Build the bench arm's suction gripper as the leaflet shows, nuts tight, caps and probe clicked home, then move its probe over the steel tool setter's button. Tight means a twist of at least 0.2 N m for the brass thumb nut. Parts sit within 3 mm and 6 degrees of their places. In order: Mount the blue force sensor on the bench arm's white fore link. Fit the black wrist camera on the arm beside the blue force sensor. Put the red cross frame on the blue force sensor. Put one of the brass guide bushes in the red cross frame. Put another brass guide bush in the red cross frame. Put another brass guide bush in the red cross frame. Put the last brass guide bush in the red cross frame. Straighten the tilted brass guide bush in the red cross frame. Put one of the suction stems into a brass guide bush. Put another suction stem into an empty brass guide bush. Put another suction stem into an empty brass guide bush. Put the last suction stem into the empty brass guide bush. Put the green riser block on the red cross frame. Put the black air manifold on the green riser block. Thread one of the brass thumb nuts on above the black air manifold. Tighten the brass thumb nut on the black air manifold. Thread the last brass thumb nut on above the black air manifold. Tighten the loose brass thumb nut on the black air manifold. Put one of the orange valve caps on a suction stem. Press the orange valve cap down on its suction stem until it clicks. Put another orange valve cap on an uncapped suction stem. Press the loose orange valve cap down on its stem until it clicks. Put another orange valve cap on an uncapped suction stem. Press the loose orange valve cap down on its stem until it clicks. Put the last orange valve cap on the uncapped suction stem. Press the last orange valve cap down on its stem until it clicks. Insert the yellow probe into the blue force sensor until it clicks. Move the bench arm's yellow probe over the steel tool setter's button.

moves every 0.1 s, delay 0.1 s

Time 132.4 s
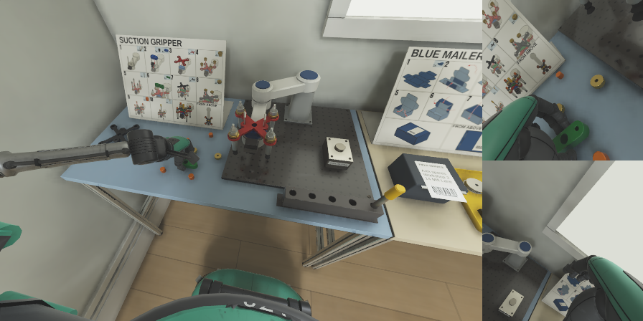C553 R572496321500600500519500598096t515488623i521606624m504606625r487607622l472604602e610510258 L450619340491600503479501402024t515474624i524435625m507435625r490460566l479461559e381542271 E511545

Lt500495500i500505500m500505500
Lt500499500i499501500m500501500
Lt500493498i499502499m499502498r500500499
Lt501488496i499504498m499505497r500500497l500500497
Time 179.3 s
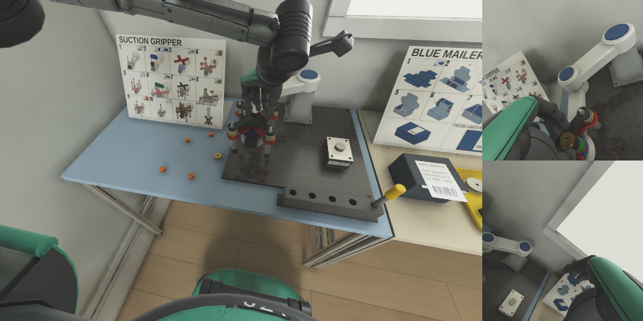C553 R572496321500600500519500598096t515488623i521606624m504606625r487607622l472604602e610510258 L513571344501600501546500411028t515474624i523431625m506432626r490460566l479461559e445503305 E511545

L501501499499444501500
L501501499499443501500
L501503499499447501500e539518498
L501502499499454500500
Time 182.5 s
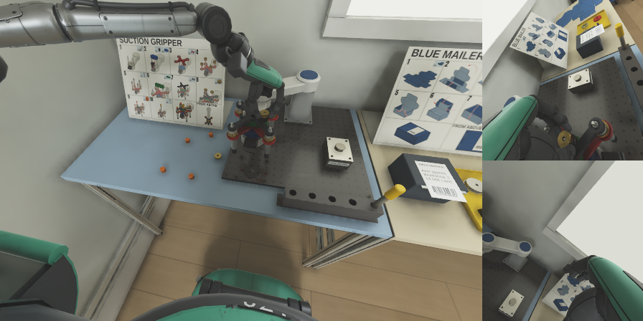C553 R572496321500600500519500598096t515488623i521606624m504606625r487607622l472604602e610510258 L513573344500600501402500482017t516469624i524438625m506436625r490459557l478459552e414516303 E511545

L500500503499552500500
L501499502499554500500
L502499502498554500500e554511514
L502499502498554500500
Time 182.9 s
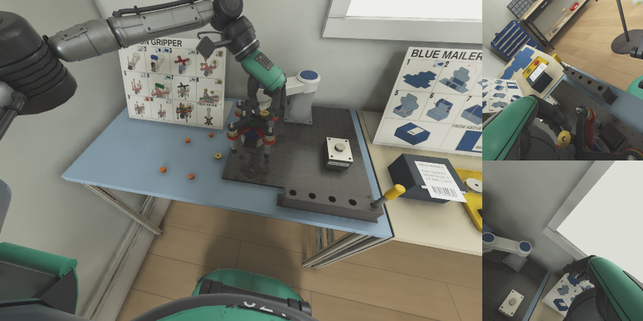C553 R572496321500600500520500598096t515488623i521606624m504606625r487607622l472604602e610510258 L512573345500600501416499554017t516469624i524437625m506436625r490458556l478458551e426526309 E511545

L502499501499551500500
L502499500499546500500e557500500
L502499500499532501500
L502499500499515501500t497483494r500499499
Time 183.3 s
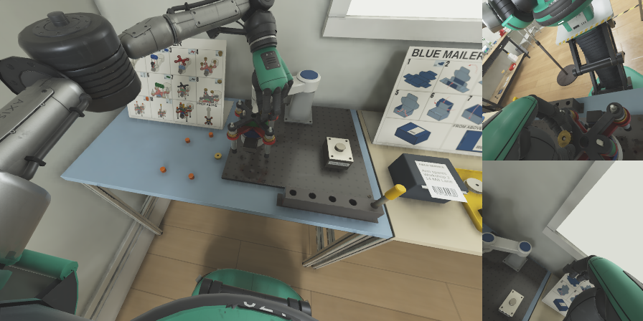C553 R572496321500600500519500598096t515488623i521606624m504606625r487607622l472604602e610510258 L513573345501600500474500597017t516468624i524437625m506436625r490458556l478458551e453527311 E511545

hold
hold
L502498500500498500500t498488496i499506498m500507497
L502497500500495500500t500497499i500502499m500502499
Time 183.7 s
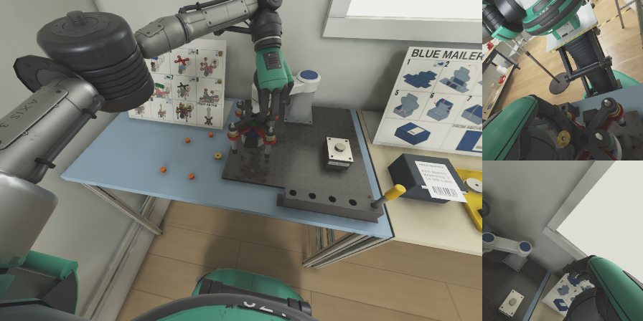C553 R572496321500600500519500598096t515488623i521606624m504606625r487607622l472604602e610510258 L513573345501600499478501598017t515468624i524437625m506436625r490457555l478458551e455527310 E511545

L502497500500487500500t501501500i500499500m500499500
L501497500500476500500t501501500i500499500
L500497500500461500500t500502500i499498500m500499500e455497501
L498498499499450500500t500502500i499498500m500498500
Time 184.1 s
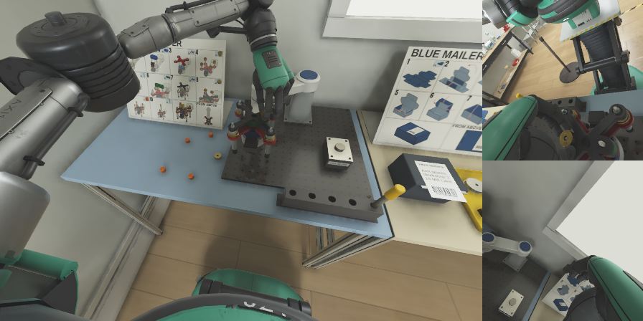C553 R572496321500600500519500598096t515488623i521606624m504606625r487607622l472604602e610510258 L513572345500600501447500585021t516471624i525434626m506434625r490457555l478458551e443527311 E511545

L498498499499445500500t500503500i499498500m500497500e441492492
L499499499499444499500i500498500m500498500
L499499499500443499500t500502500r500501501l500500501
L499500499500444499500r500501502e462477483
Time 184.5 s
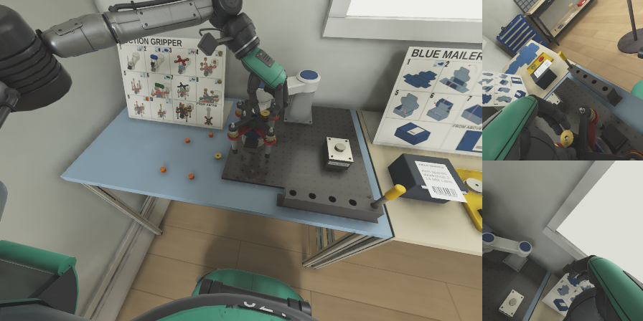C553 R572496321500600500519500598096t515488623i521606624m504606625r487607622l472604602e610510258 L513572345500600501402499520026t515473624i524432626m506432625r490458556l478458551e421523306 E511545

L500500499500450499500t500501500r500501503l501503503e476466484
L500500499500455499500r500501507l500502503
L500499499500458499500r500501506l501502506
L499500499500459500500r500501503
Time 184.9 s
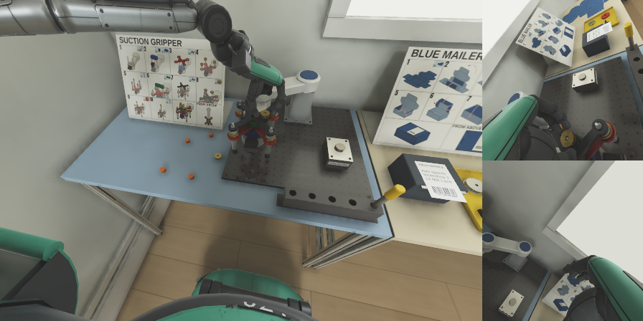C553 R572496321500600500519500598096t515488623i521606624m504606625r487607622l472604602e610510258 L513572345500600501411501454027t515474624i524432626m506432625r490459562l478460555e415509301 E511545

L499500499500460500500r500500502l501501504e510479496
L500500500500457501500r500500502l500500502e513496504
L501501500500450501500
L501500501500445501500r500500502l500500501
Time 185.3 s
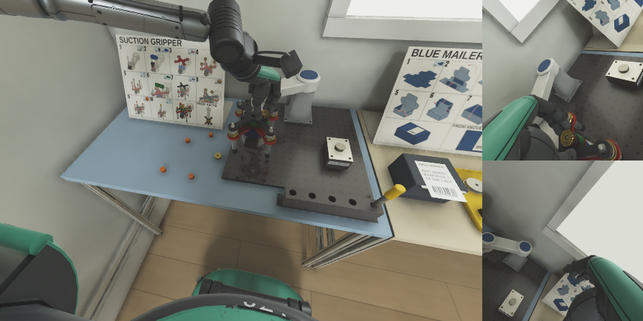C553 R572495321500600500519500598096t515488623i521606624m504606625r487607622l472604602e610510258 L513572344500600499456500410027t515474624i524432626m506432625r490460565l478461559e421504301 E511545

L501498501501444501500
L501499500501444501500
L501500499501443501500e555496506
L501500500500443501500
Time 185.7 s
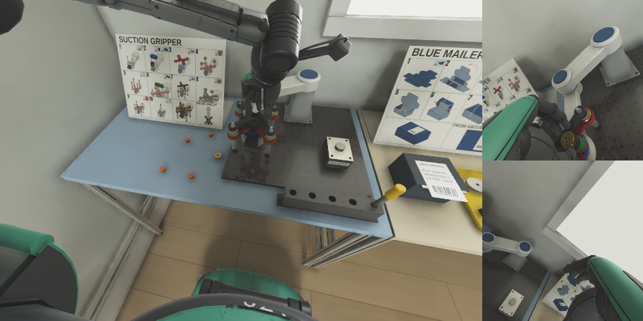C553 R572496321500600500519500598096t515488623i521606624m504606625r487607622l472604602e610510258 L513572344501600501535500406027t515474624i524432626m506432625r490460566l479461560e440501304 E511545

L501500500499444501500e553506502
L501501499499444501500
L501501499499444501500e544515499
L501502499499447501500
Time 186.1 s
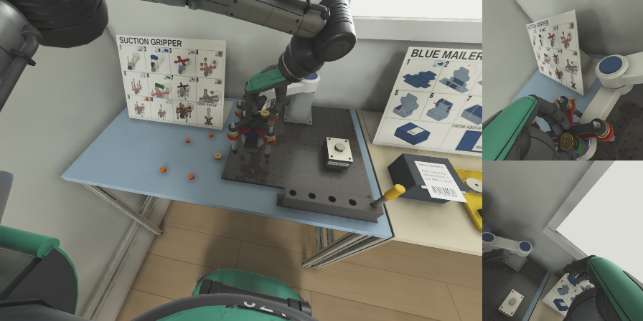C553 R572496321500600500520500598096t515488623i521606624m504606625r487607622l472604602e610510258 L513572345501600501592499461028t515474624i524432626m506432625r490460566l479461560e459505305 E511545

L501501499499453501500
L501501499499467501500e517522501
L500501499500484500500
hold
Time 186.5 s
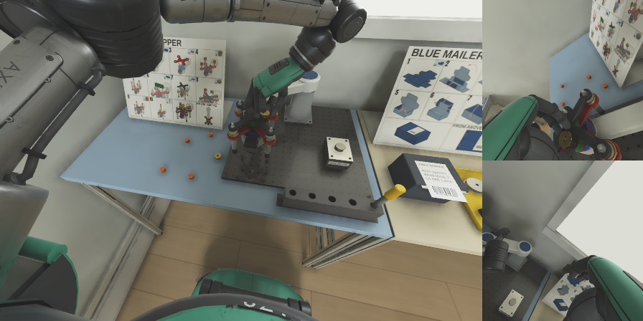C553 R572496321500600500519500598096t515488623i521606624m504606625r487607622l472604602e610510258 L514573344500600500600500509028t515474624i524432626m506432625r490460566l479461560e468513305 E511545

hold
hold
L500500500500502500500t500495500i500506500m500505500
L500500500500504500500
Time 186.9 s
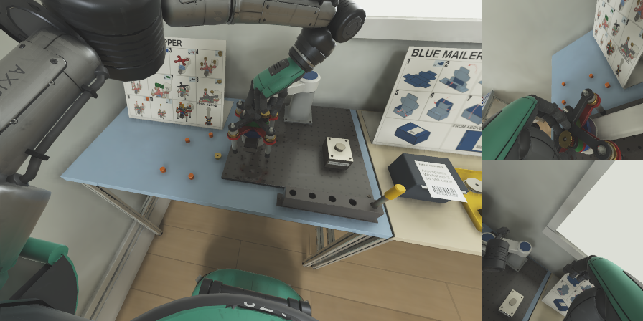C553 R572496321500600500519500598096t515488623i521606624m504606625r487607622l472604602e610510258 L514573344500600500600500509026t515473624i524433626m506433625r490460566l479461560e468513305 E511545

L500500500500506500500i499506500m500505500
L500499499500509500500t500501500i499506500m500501500e497492499
L500500499500517500500t500494499i499504499m500503499l500500499e496485497
L500500500500527500500t501487496i499507497m500506497r500500497l501500497
